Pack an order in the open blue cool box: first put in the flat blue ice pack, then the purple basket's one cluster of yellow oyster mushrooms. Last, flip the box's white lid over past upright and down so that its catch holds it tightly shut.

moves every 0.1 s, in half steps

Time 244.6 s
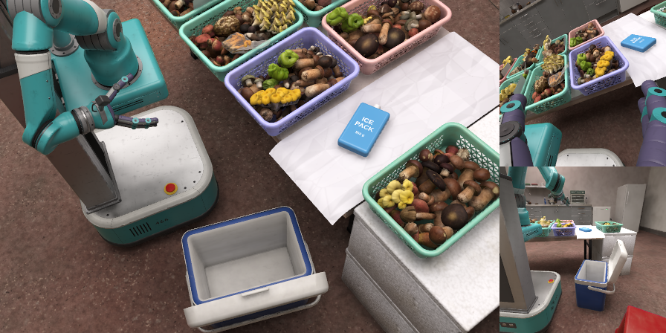C558 R424731440579526555545535418106t500437622i510562623m490562623e384671456

hold
R514502503499502502500
R540504505497504501500
R572506509495506502500
R595508512494508504500
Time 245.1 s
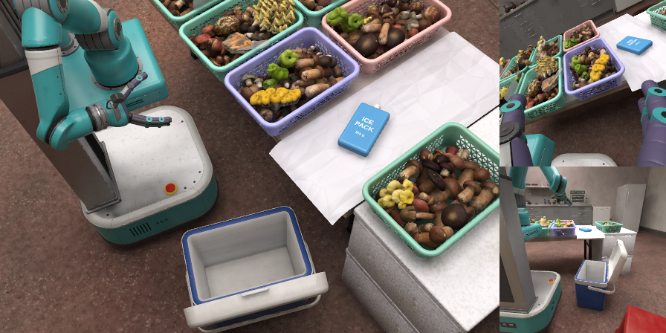C558 R434733442581528552543534416106t500437622i510562623m490562623e388669457

R609508515491510504500
R614508513491510504500
R616508514491510504500
R616510514491512504500
R615512516491512504500
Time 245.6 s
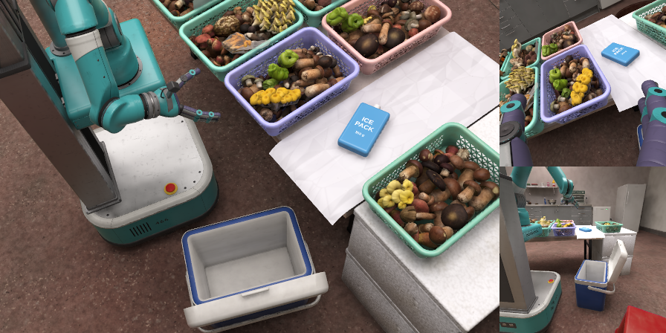C558 R464735445583535543534529411106t500437622i510562623m490562623e401667463

R614512515492512503500
R614512513490512502500
R616512514489512504500
R616514514491512504500
R616516514491512504500
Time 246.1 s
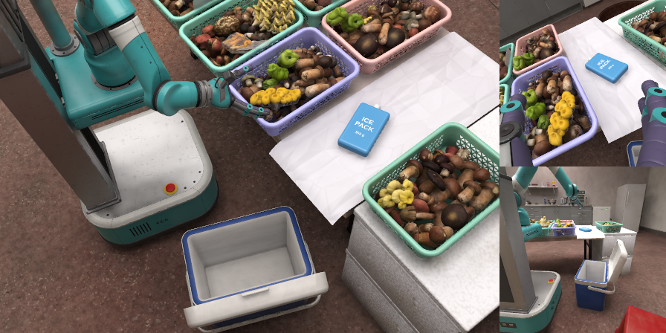C558 R494739449585541532525523406106t500437622i510562623m490562623e415669467

R616516514492512503500
R615516516490512502500
R614516515489512504500
R614516513491510504500
R616518514492510503500
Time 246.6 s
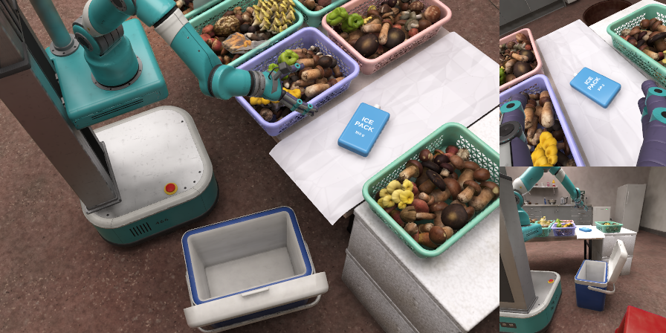C558 R524744452586546522516516403106t500437622i510562623m490562623e431676470

R616520514492512503500
R615520516489512504500
R616520514489512504500
R616520514490510502500
R616520514492510503500
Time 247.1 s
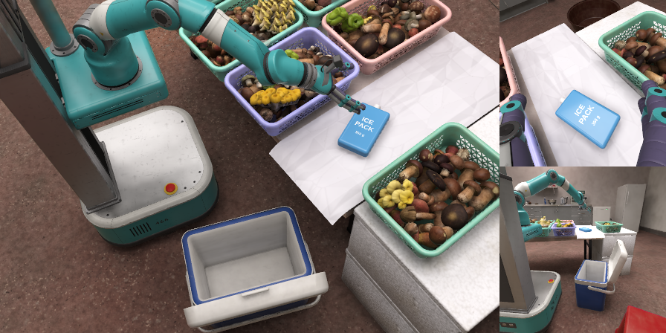C558 R553749456586551510507509401106t500437622i510562623m490562623e448692474

R602518511492510503500
R583514508493508501500
R552508504496506500500
R524504501
R505500498498502499500
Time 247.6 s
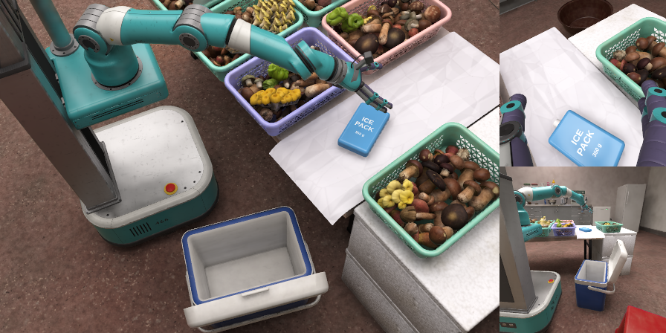C558 R568752458585552504502506400106t500437622i510562623m490562623e458712477

R501500498
hold
hold
R500504500
R500514500e500514500
R500530500e500530500
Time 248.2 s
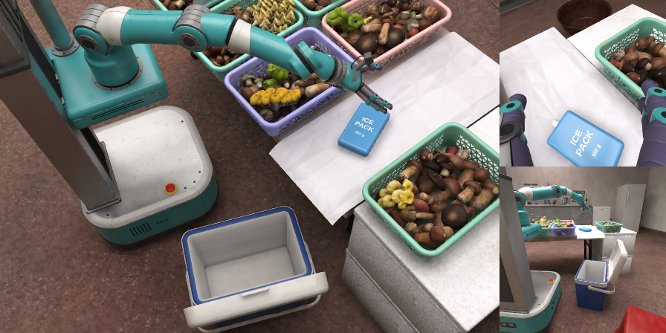C558 R568753458585552504501505400106t500437622i510562623m490562623e458713477

R500544500e500542500
R500552500e500546500
R500550500e500544500
R500542500e500540500
R500538500e500538500
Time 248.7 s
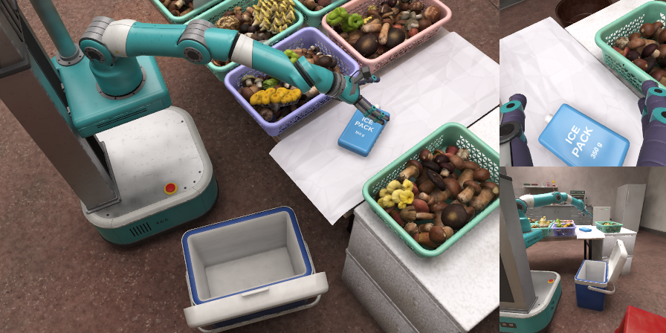C558 R568765458585552504501505400106t500437622i510562623m490562623e458725477

R500538500e500538500
R500536500e500538500
R500538500e500540500
R500538500e500540500
R500540500e500540500
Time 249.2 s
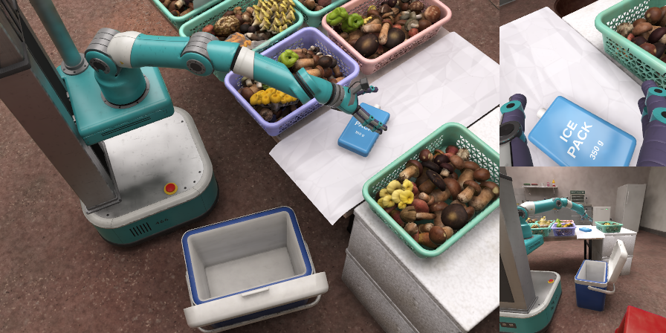C558 R568776458585552504501505400106t500437622i510562623m490562623e458735477

R500538500e500538500
R500538500e500536500
R500528500e500532500
R500516500e497524501
hold
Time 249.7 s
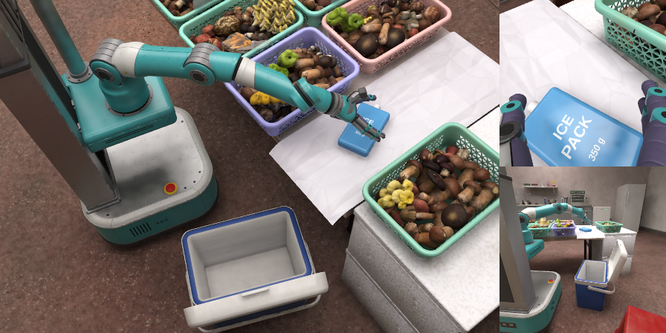C558 R568784458585552504501505400106t500437622i510562623m490562623e458744477

hold
R500500500
hold
R500502500
R503514499
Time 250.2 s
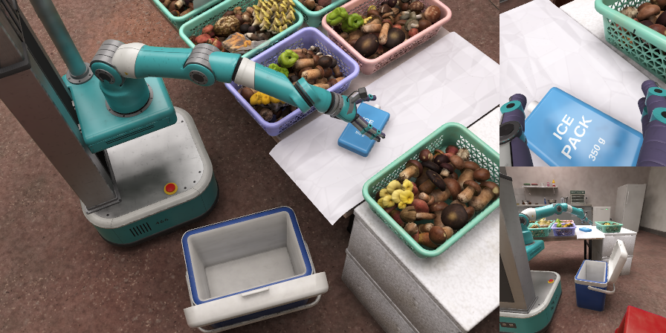C558 R568784458585552504501505400106t500437622i510562623m490562623e458744477

R505528498
R507542499501500498500
R509550500
R507544499501502498500
R504534500
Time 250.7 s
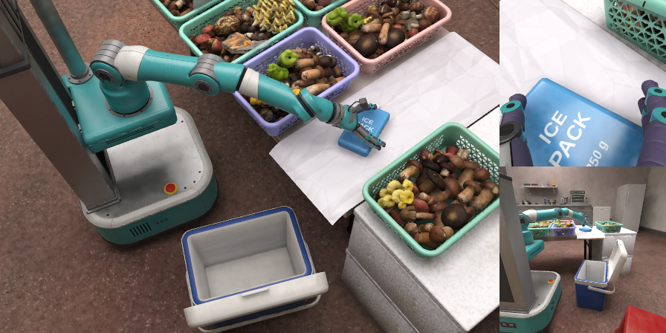C558 R570794458586551504501506400106t500437622i510562623m490562623e460753476

R491518500501498503500
R476508499500494504500
R461500498501494507500
R456500498501494507500
R457500501500492509500
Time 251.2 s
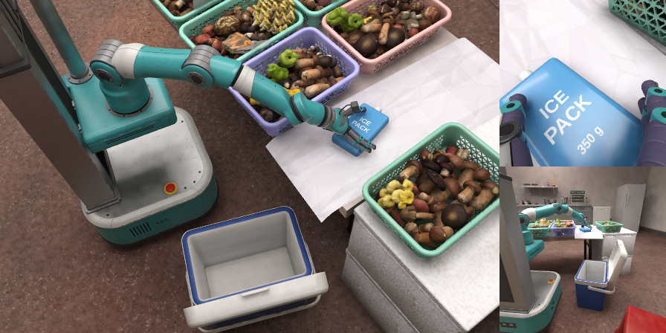C558 R562796457583555508505506400106t500437622i510562623m490562623e457744475

R462500501500492509500
R473500500
hold
hold
hold
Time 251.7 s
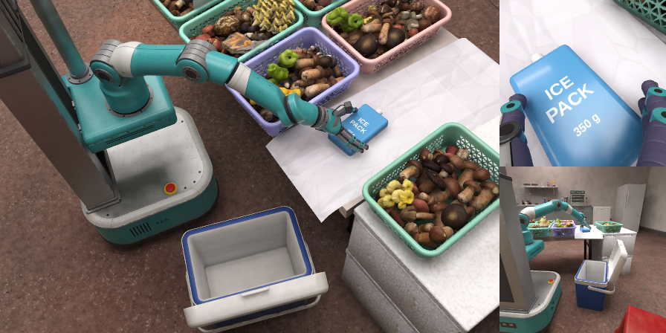C558 R558796457581558510508506400106t500437622i510562623m490563623e455738474

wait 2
R498502499
R487502503500498504500
R476500503501494507500
R468500506500492509500
R466502505500492509500
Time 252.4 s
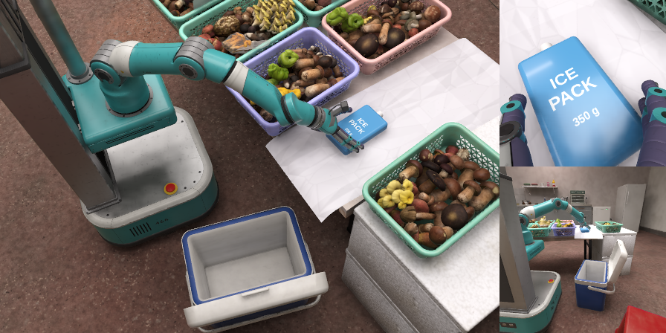C558 R553796458578561512511506401106t500437622i510562623m490563623e454734474

R465502507500492509500
R469500504500492509500
R480500504
hold
hold
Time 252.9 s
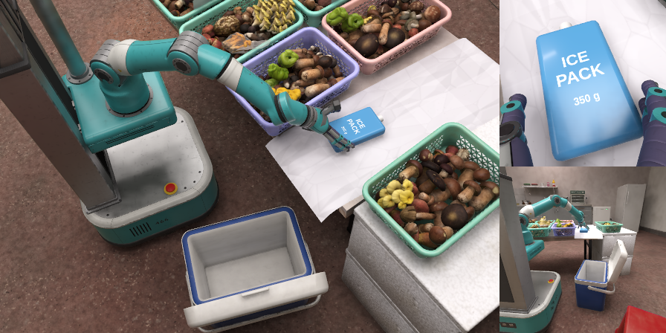C558 R547796459574565516516506401106t500437622i510562623m490563623e451729473

hold
R506502501499496502500t500504501i500497501m500497501
R513506500496490503500t500516505i500487504m500487504
R515508501496488504500t500531506i500476506m500475506
R515508501496488504500t500538503i500471504m500469505
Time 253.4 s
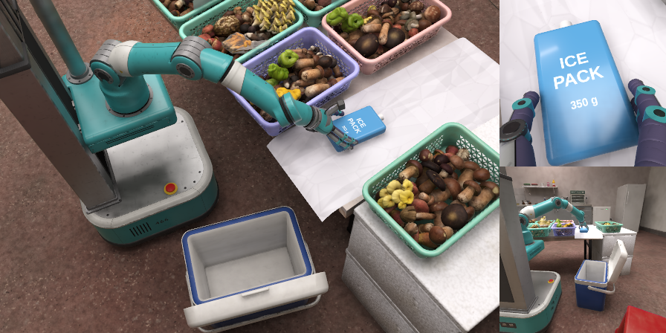C558 R549797459571567519522504403088t500449626i510548628m490555625e453733473

R514510503496488504500t500528502i500481502m500477504
R514516503496488504500t500520501i500494500m500481503
R515520505494488504500t500518501i500500499m500482503
R517524506494488504500
R517526506493488505500t500511501i500504499m500489502
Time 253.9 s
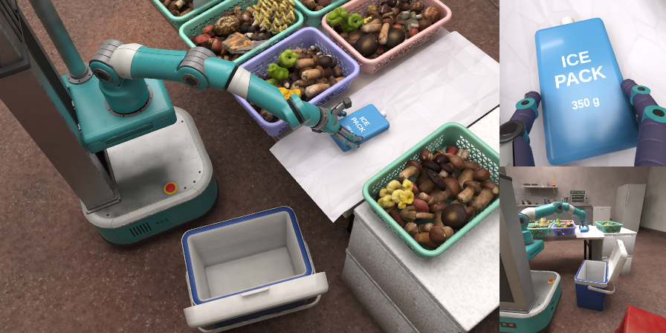C558 R553797460567570524532502405086t500450626i510545627m490556625e455742472

R515528505493488505500t500505501i500504500m500493502
Rt500499500i500507499m500496501
Rt500496499i500508499m500497501
Rt500496498i500507498
Rt500491497i500512497m500502499
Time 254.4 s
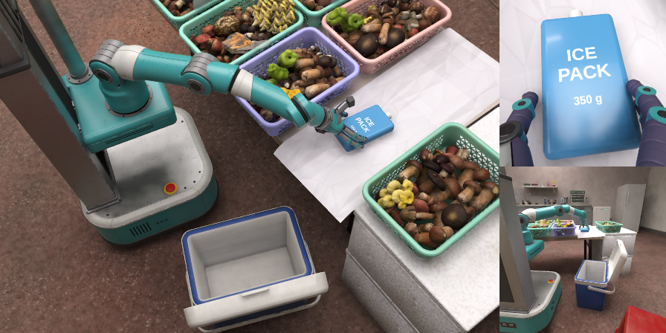C558 R554798460567571523536497407093t500447625i510549626m490559624e457747472

Rt500492497i500513496
R498520504i500515496
Ri500515496m500498500
Ri500515496m500496501
R497518501i500514495m500494502
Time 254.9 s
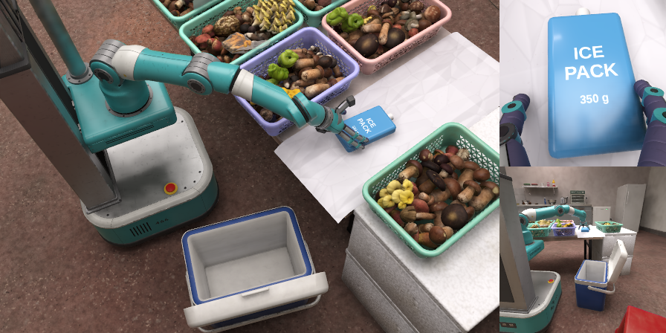C558 R555798461566571524537497407106t500440622i510556624m490565621e457748472

R496518500i500514495
Rm500491503
Ri500514495m500490504
Rm500489504
R497508501t500497500i500518493m500492505
R500492500i500519493
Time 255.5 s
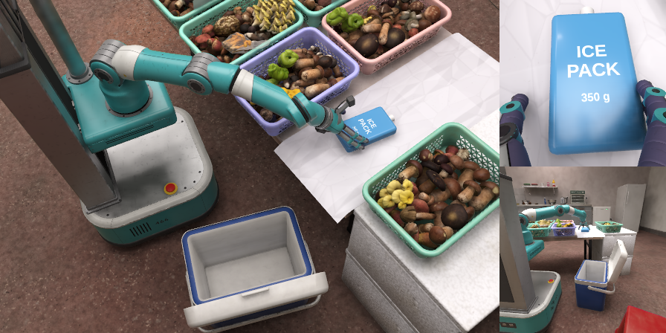C558 R554798461566571524537497407106t500438622i510562623m490565622e457747472

R501484498505502503500i500520492m500491505
R504486496505502498500i500502499m500493503
R508492493505504494500i500490505m500496502
R512498490505504491500i500488505m500499500
R512496490503504490500i500492503m500504498
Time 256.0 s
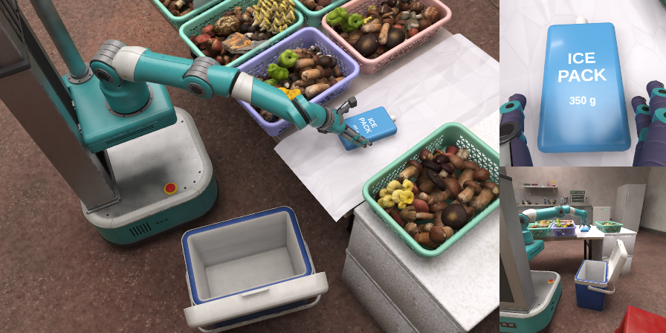C558 R556796459569568525534500406106t500436622i510565622m490557626e457750471

R511498492503504490500m500506497
R510498494504504493500m500505498
R504498496
hold
hold
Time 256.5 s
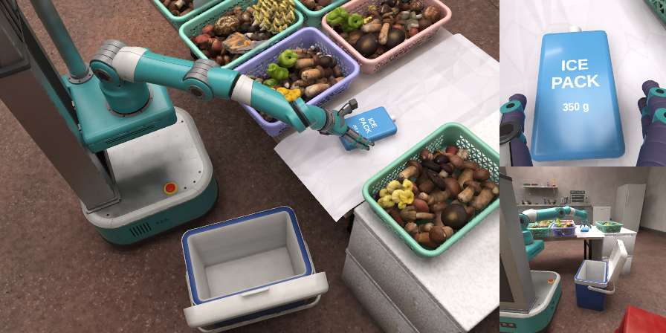C558 R558795458572565525532500405106t500436622i510563623m490562623e457751470

hold
R501506503499502502500
R504510506498506504500
R505512507497508505500
R504512506497506505500
R501518503499504506500
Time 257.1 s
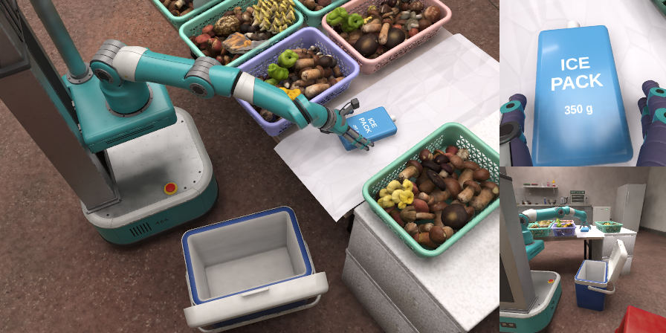C558 R559798459571567521528500404106t500436622i510563623m490562623e458751472

R499522502
R500516500
R500506500
hold
hold
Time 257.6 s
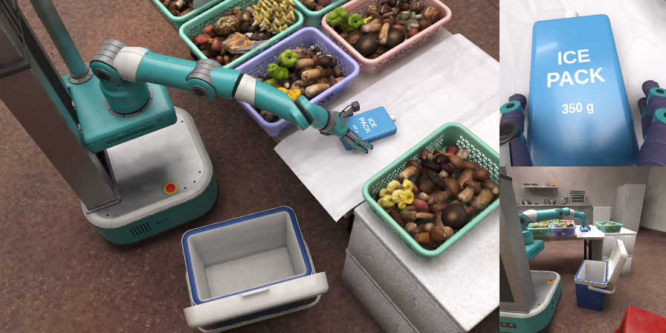C558 R558801459570568520527500404106t500436622i510563623m490562623e458753472

hold
hold
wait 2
Rt500505500i500494500m500495500
hold
Rt500505500i500495500m500496500
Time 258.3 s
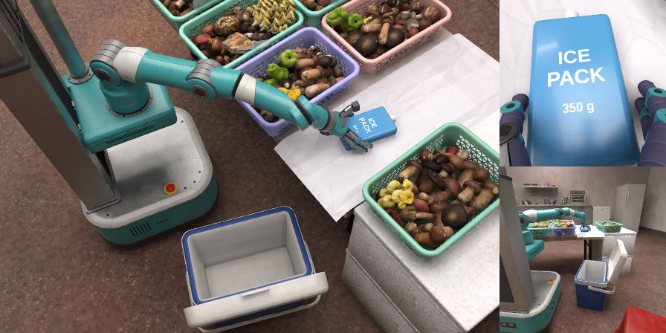C558 R558801459570568520527500404103t500440622i510558623m490558624e458753472

Rt500504500i500495500m500496499
Rt500504500i500494500m500496500
Rt500499500i500495500m500496500
Ri500495500m500495500
Rt500498500i500495500
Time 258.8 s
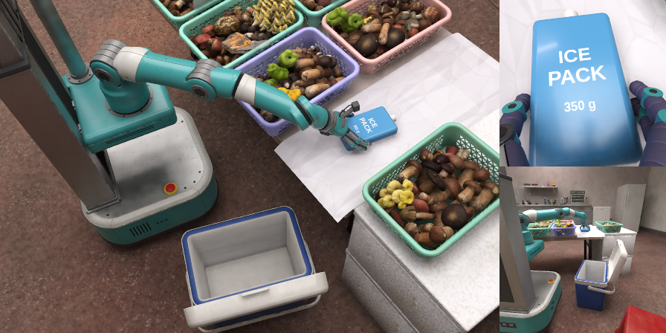C558 R558801459570568520527500404095t500442622i510550623m490552623e458753472

Rt500499500i500495500m500496500
Ri500499500m500496500
Rm500495500
Rt500507501i500496500m500498500
Rt500520503i500486501m500489501
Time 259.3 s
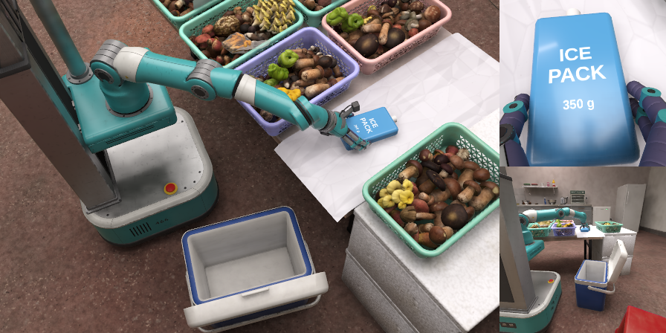C558 R558801459570568520527500404091t500443622i510548623m490549623e458753472

Rt500531502i500477500m500479501
R499492502t500533500i500472499m500474500
R496476503t500533500i500471498m500472499
R495462502t500532499i500470498
R493454501
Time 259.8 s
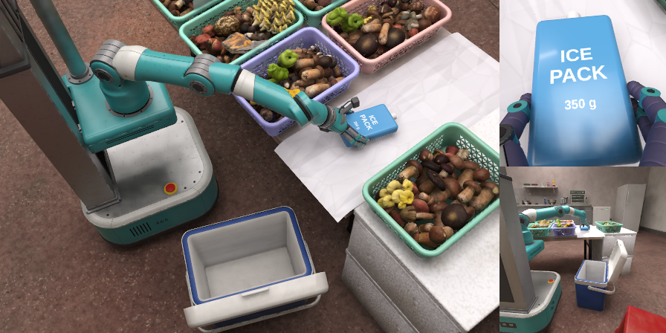C558 R558796460570569520527500404087t500447622i510547623m490548623e458749473

R493460501
R495474502
hold
hold
hold
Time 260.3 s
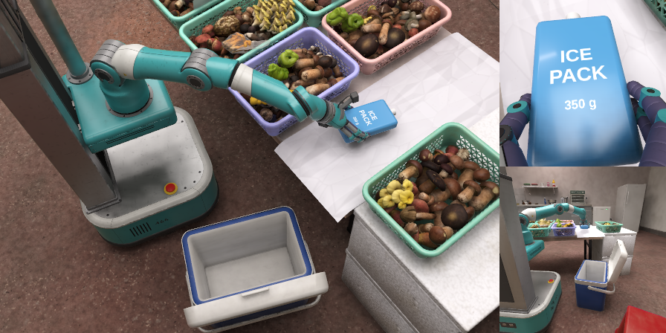C558 R557792460570569520527500404087t500447622i510547623m490548623e457744473

R496474500
R488448501
R475420496
R460410486499500502500
R440424468497502505500
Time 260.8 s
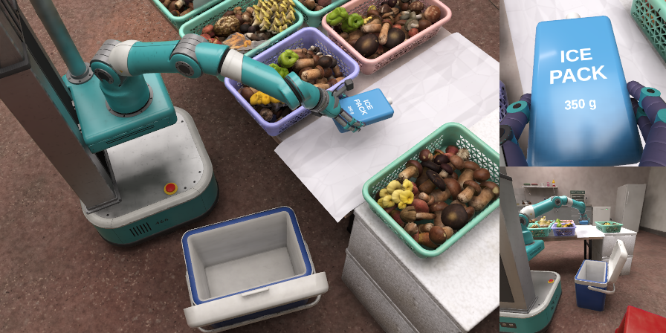C558 R551776458569569519527500404087t500447622i510547623m490548623e452732473

R422450450498502508500
R413476438497502510500
R409490432497502510500
R410500430498502513500
R410502430498502513500
